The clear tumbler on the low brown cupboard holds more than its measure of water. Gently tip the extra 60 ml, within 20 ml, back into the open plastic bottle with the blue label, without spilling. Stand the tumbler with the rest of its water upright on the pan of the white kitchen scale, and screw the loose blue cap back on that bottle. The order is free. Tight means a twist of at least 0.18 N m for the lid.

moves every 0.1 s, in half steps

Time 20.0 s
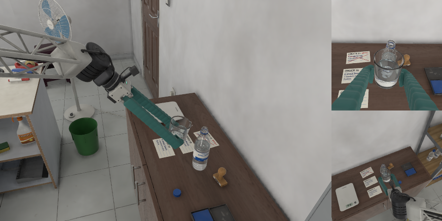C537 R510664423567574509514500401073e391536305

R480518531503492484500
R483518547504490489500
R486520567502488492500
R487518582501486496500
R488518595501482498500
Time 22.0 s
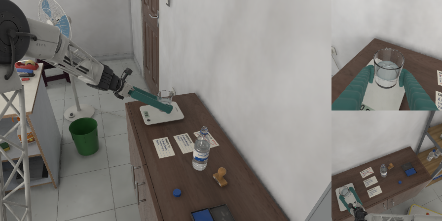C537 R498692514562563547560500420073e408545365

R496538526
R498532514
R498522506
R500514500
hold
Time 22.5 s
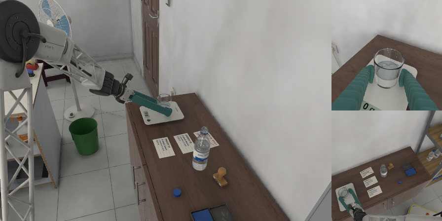C537 R498699517561563548561501421073e409547373

hold
R500500500
hold
R500502500500500500533
hold
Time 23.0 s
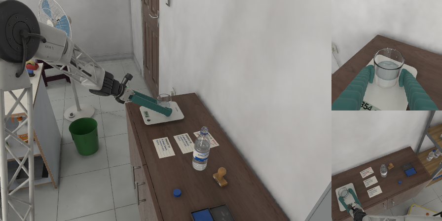C537 R498699517562563548561500421073e409547373

hold
hold
hold
hold
hold
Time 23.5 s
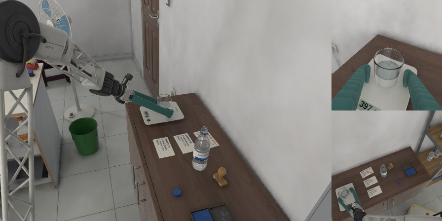C537 R498699517561563548561500421102e409547373

hold
R500498500
R495492496
R488482490
R478466483499500502500
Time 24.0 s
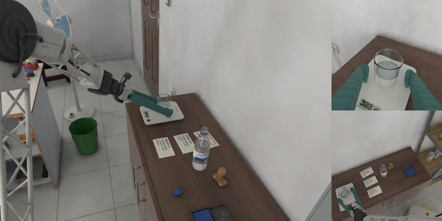C537 R496697515561563548561500421106e409547371

R470452476499500504503
R464440468497500503500
R462438459496500505500
R470444449493496508500
R483454440490492512492
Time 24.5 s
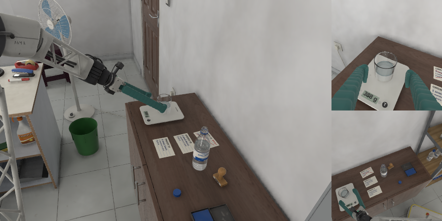C537 R487682505557567547563501422109e403541353

R494468439487490515500
R504478440487490515500
R507486444487490515500
R509488444486490512489
R508486446486488512500
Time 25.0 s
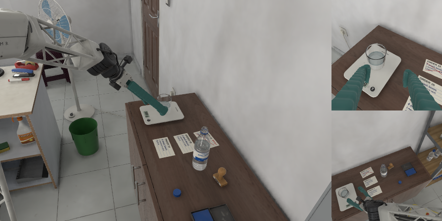C537 R488676489544578544571501429097e402537335

R507488444485488514500
R508488440483490514494
R511486432481488513500
R512486422479484514500
R515484412476482516495
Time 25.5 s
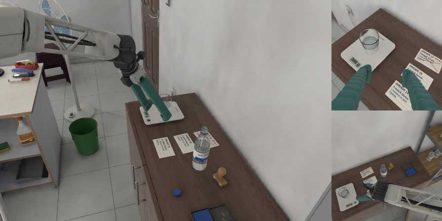C537 R491672471527589537579501439089e402536327

R515488404474478517500
R518490401474476515494
R521494400475474513500
R523500398474472509494
R524504401475470507500
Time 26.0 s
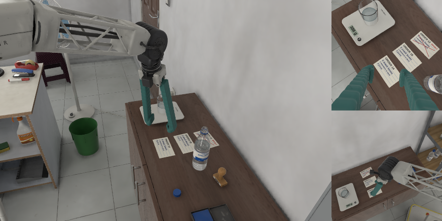C537 R496670445508597524592502461075e405536325

R526510403477468506494
R530514404480468504500
R529518406480466502495
R528522410482464499500
R527526412484464499495
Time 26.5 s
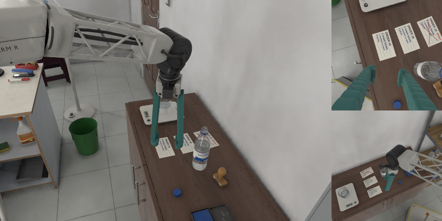C537 R503674420499599513600502492064e410537325

R527526412484464497500
R530526415486464498495
R528526415487464496500
R530532417487464496496
R526540424487464496500
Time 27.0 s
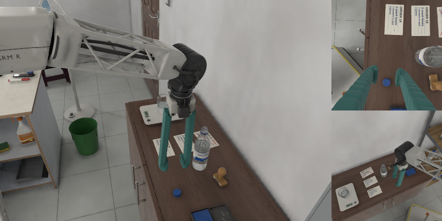C537 R510681399498600504597501525052e412537324

R522552436489466496500
R515560450493470496500
R513554466495476496500
R506538481497484497500
R503522490497490497500
